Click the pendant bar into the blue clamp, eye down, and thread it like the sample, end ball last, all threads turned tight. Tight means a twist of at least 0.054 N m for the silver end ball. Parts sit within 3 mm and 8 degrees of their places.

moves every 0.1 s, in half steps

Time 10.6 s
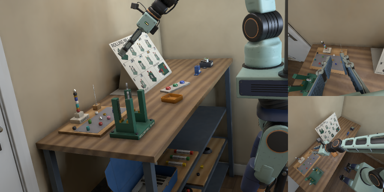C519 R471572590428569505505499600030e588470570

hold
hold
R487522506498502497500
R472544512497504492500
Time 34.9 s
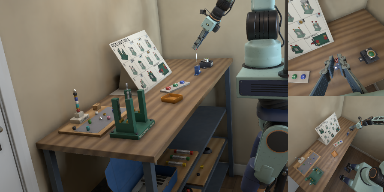C519 R562599710449579534555500584014e621494617

R500544500
R500554500
R500554500
R500554500
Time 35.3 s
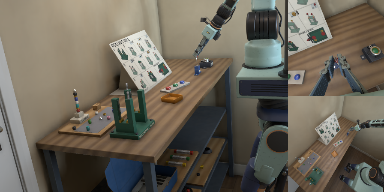C519 R562609710448579534555500584014e623500622

R500554500
R500550500
R500540500
R500524500
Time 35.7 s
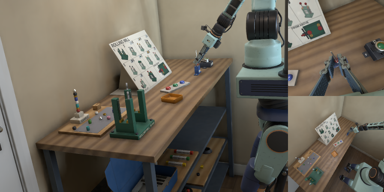C519 R562621710448579534555500584014e626506626

hold
hold
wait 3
R501500502
hold
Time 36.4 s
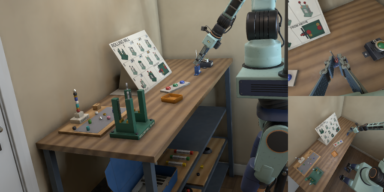C519 R562621710448579534555500584014e626507627

hold
hold
R500500500500500500510
R500500500500500500509
hold
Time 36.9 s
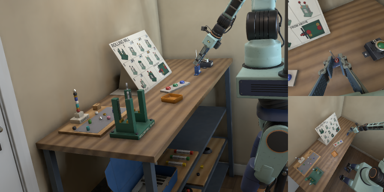C519 R562621710448579534555500584024e626507627

hold
R510492493e514496493
R528480481
R541470468
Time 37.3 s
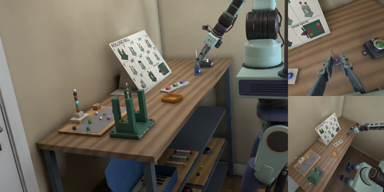C519 R563620709448579534555500584023e629505624

R538464460498498501500
R512470449498492501500
R468480437499484503500
R433488432499480503500
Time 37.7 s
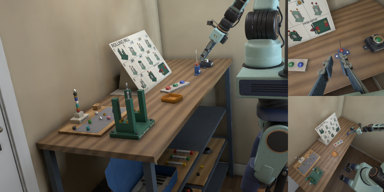C519 R566613697446578531550500587023e633499617

R422490430499478503500
R420490428499478503500
R420490428499478503500
R419490429499478503500e484492498
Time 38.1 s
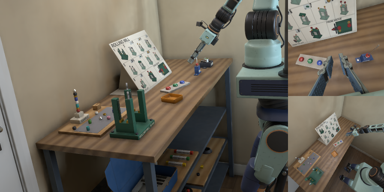C519 R549610681440577522535501594023e630495615

R420490428498480501500e484494501
R422492427499480503500e479496504
R422494430499478503500e476498507
R419496429499478503500
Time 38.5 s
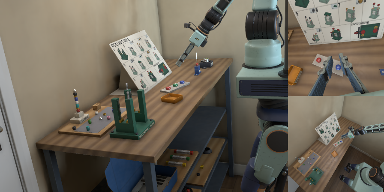C519 R531608665436576512520501598023e625494616

R422498430499478503500
R420498428499478503500
R422500430499478503500
R420504428499478503500
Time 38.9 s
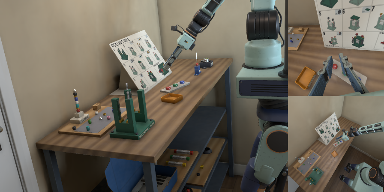C519 R514608650434575501503501600023e617495619

R419506426499478503500
R419506426499480503500
R420508428499480503500
R422510430499480503500
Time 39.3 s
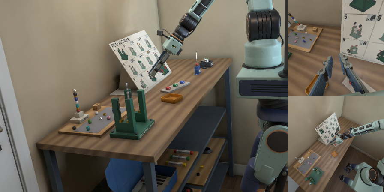C519 R499609635434574492489502599023e605497623

R423512431499480503500
R422514430499482503500
R423516429499484503500
R423518431502486503500
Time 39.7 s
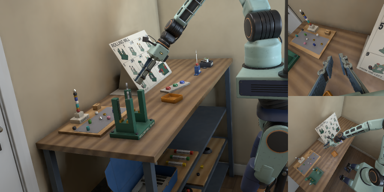C519 R481613620434573482475502597023e590502626

R422520430502484503500
R424522433499482503500
R426526436499478503500
R436528447499476503500e437546506
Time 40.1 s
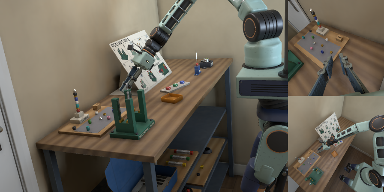C519 R463618603436572472460501592023e572509626

R453528462499478503500
R472520480501486502500
R490508492501494502500
hold
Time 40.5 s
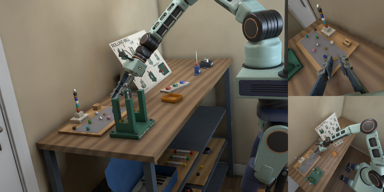C519 R455623598440571465450500586023e565515627

hold
hold
R491510489
R481522479
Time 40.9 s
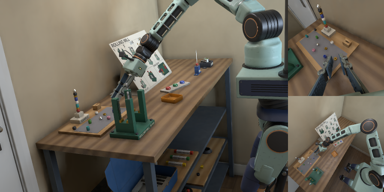C519 R455623597439571465450500586023e564516627

R482526481
R488524489
R495522496
R498520497
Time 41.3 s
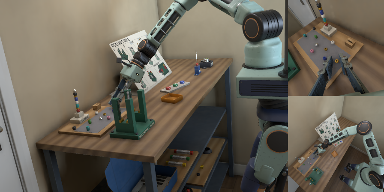C519 R452628594439571465450500586023e560521627

R499510498
R500504500
hold
hold
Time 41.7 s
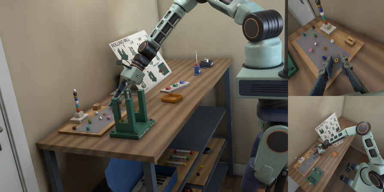C519 R452630594439571465450500586023e560522628

R500498500500500500486
hold
R500500500
hold
hold
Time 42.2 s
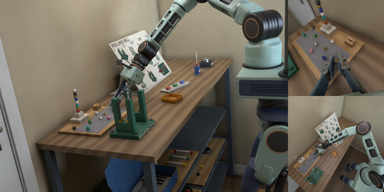C519 R452630594439571465449500586012e560522628

R500500500500500500497
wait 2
R508476504
R517454510
R531446520500504500500
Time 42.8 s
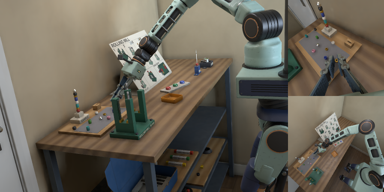C519 R454625595439571465450500586012e563517627

R539450534500508500500
R553458551500512500500
R567468564500514500500
R574472571497516499500
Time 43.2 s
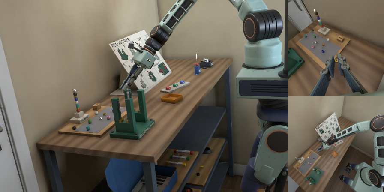C519 R467615607436571472459499591012e577508627

R574472571497518499500
R572472572500518500500
R574472571500518500500
R573474569500518500500e578480491
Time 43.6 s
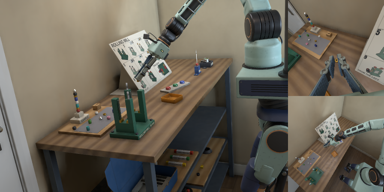C519 R484609623432571481472500596012e595502626

R572474572500518500500
R572476572500518500500
R574476571499518498500
R574478571499516498500
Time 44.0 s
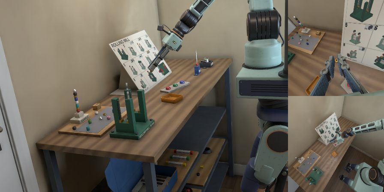C519 R500603639430571490486500599012e610497622

R574480571500516500500
R573482574500518500500
R573484574500518500500e549492479
R575486572500518500500e545496482
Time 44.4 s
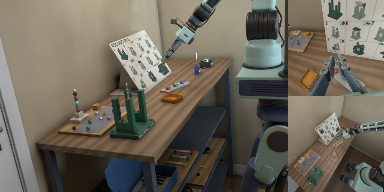C519 R516599655429571500499500600012e621494617

R576486574500520500500e540496480
R574488571500518500500
R575490572500518500500
R577492576500520500500
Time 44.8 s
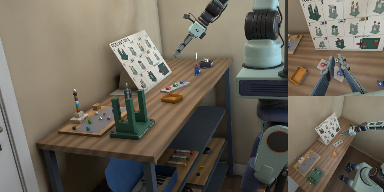C519 R531597669430571508512500599012e629494613

R576494574500518500500
R575496572502516499500
R576498574502514499500e521512503
R576496574500512500500e522518507
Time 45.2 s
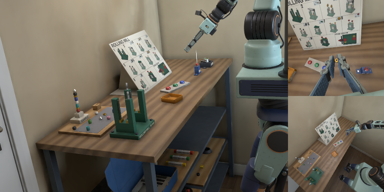C519 R548596685431571517524500597012e634495612

R575498575500514500500e517518510
R571500577500516500500e512518511
R565500575500520500500e508516512
R544504562500522500500e501510509
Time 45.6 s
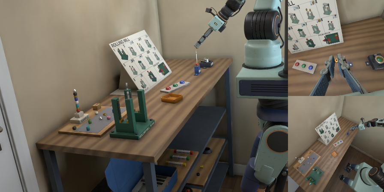C519 R565596704434571526537501593012e637499615

R524506547502524499500e496504505
R511504527502516499500
hold
R501500502
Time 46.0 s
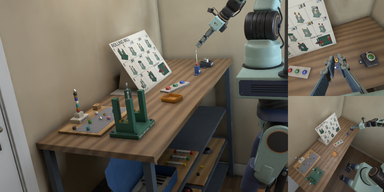C519 R567596709437571532545500589012e637500616

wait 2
R499500498
R499500498
R499500498
hold
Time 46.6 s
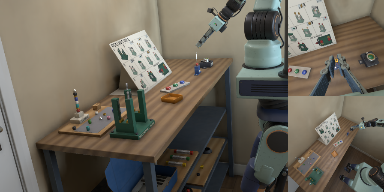C519 R567596708437571532545500589012e637500616

hold
hold
R489502502
R479502504
R476504507
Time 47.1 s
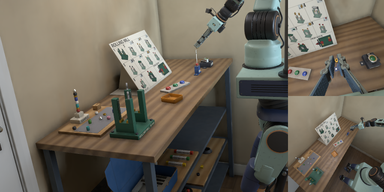C519 R564597709437571532545500589012e636500617

R483506507
R492506503
R498508501
R500508500
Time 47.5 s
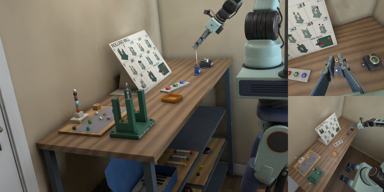C519 R562598710437571532545500589012e634501618

R500512500
R500524500
R499538498
R500546500
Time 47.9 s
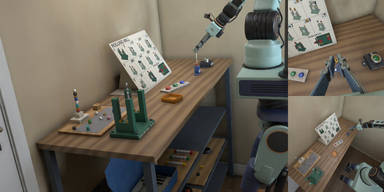C519 R562605710437571532545500589012e635504620

R500548500
R500548500
R500548500
R500542500
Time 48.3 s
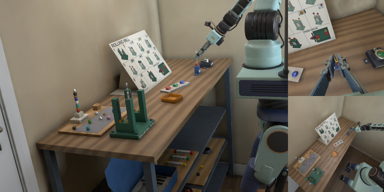C519 R562615710437571532545500589012e638511624

R500534500
R500520500
hold
hold
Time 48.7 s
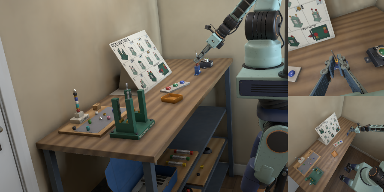C519 R562618710437571532545500589012e638514626

R500502500499502498510
hold
R500502500500500500500
hold
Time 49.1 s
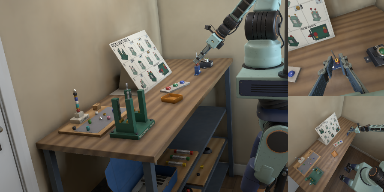C519 R562619710438571532546500589022e638514626

R511492495
R530480484
R543468471e532474464
R544464461500498500500e533468456
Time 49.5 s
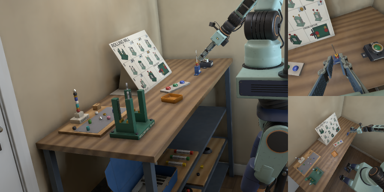C519 R569614705437571533546500589022e642510621

R513468448500492500500e520468462
R467480433499484498500e502472474
R436488423499480498500e488474486
R427490419499480498500e483476490
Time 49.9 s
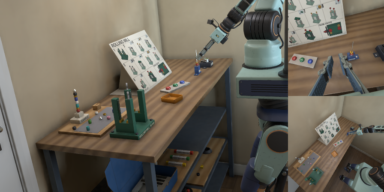C519 R562609690435571525536499593022e644504615

R425490418499480498500
R424490419500480500500
R424488419500480500500
R428488421499480498500
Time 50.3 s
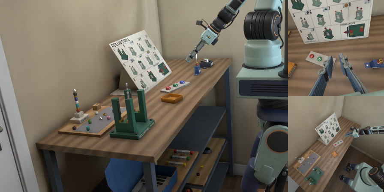C519 R547607674433572517523499597022e639499613

R427490419499480498500
R427490419500480500500
R425492418500480500500
R427492419499480498500
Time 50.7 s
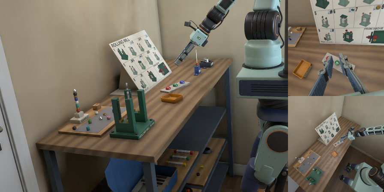C519 R529605654432573506507498600022e632495613

R424494419499480498500
R427496419500480500500e460494512
R427496419500480500500e458498513
R427498419499480498500e450498512
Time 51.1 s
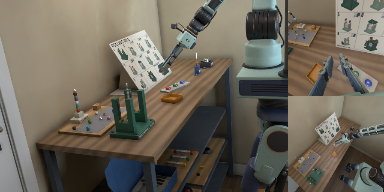C519 R513604636432574495492498600022e622492615

R425500418499480498500e443496512
R427502419500480500500
R427502419500480500500
R428504421500480500500
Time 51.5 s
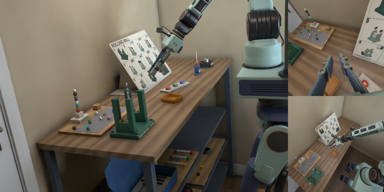C519 R498604620434574486478499598022e607492617

R428506421502482499500
R429506420502482499500
R428508418499480498500
R428510421499480498500
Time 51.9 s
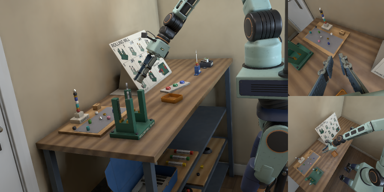C519 R481606600439575476462499593022e590492617

R427512419500482500500
R429512420500484500500
R429512420500484500500
R427514419502486499500
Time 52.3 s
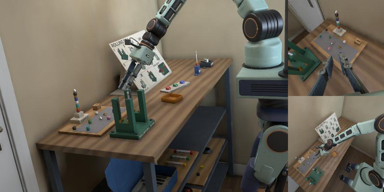C519 R465609583443576468451499587022e571495614

R427516419502488499500
R428516418500486500500
R428518421500486500500e424532469
R429520423500484500500e426534465
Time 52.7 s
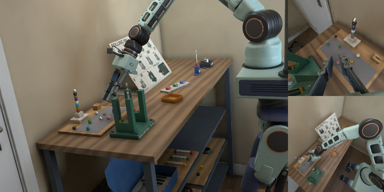C519 R449613565448576462441500581022e553501606

R430522421500482500500e424538459
R433524422500480500500e429544459
R440526432500478500500e435550464
R455528451502476499500e447550475
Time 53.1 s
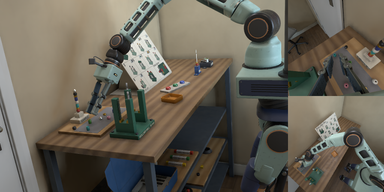C519 R435619549455577454429500570022e536510597

R474522472500482500500e468538488
R491510489e488518496
Re498504501
R501498502501500502500
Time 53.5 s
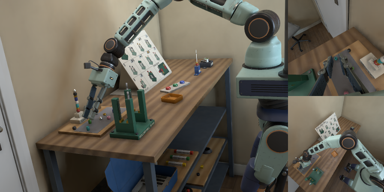C519 R433621547458577452425501566022e532515595

R500500500
R496508493
R492520484
R489528481
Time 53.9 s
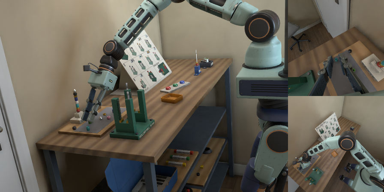C519 R432624545458577452425500566022e531517594

R493526486
R496524493
R499522498
R499518498
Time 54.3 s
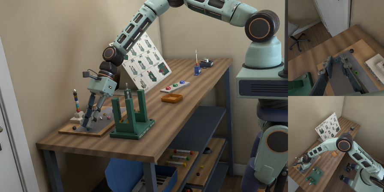C519 R431629543458577452425500566022e528521593

hold
hold
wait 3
R503500501
hold
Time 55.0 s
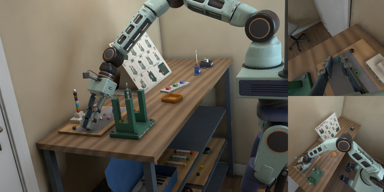C519 R431630543458577452425500566022e528521593

R501500502
hold
hold
R500500500500500500486
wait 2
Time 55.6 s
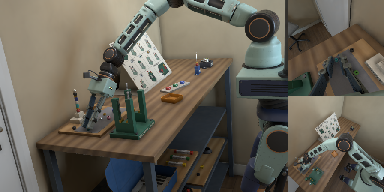C519 R431630543458577452425500566015e528521594

hold
hold
hold
hold
R500500500500500500505
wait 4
R506474506
